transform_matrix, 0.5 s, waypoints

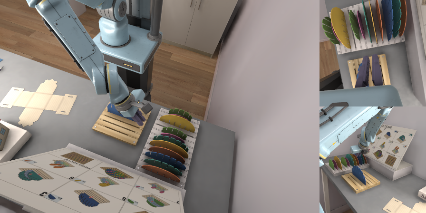R 515 342 925, 4 57 -82, 100 -1 4, 8. Camera 779 448 1447, -56 -10 -82, -33 94 11
matrix: -0.016 0.999 0.037 0.515 0.825 -0.008 0.565 0.342 0.565 0.040 -0.824 0.925; gripper: 0.008

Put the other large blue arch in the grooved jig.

matrix: -0.004 1.000 0.004 0.588 0.807 0.001 0.590 0.468 0.590 0.005 -0.807 0.916; gripper: 0.009
